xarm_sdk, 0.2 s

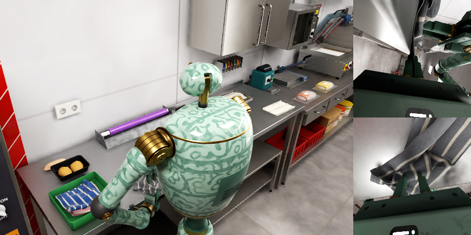R 332 19 26, 0 1 -100, 1 -100 -1, 28. L 236 47 14, 44 -89 -9, 3 -8 100, 2. Base. Camera -669 768 1105, 64 -59 -48, -67 -75 3
right.set_servo_cartesian([331.5, 18.6, 26.4, -179.7, 0.2, 0.4])
right.set_gripper_position(217)
left.set_servo_cartesian([236.2, 46.6, 13.7, 95.1, -0.3, 26.5])
left.set_gripper_position(15)
base.move(0.0, 0.0, 0.0)

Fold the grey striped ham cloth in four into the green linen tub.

right.set_servo_cartesian([330.5, 18.3, 24.3, -179.6, 0.2, 0.5])
left.set_servo_cartesian([236.1, 46.6, 13.8, 95.1, -0.3, 26.5])
left.set_gripper_position(0)
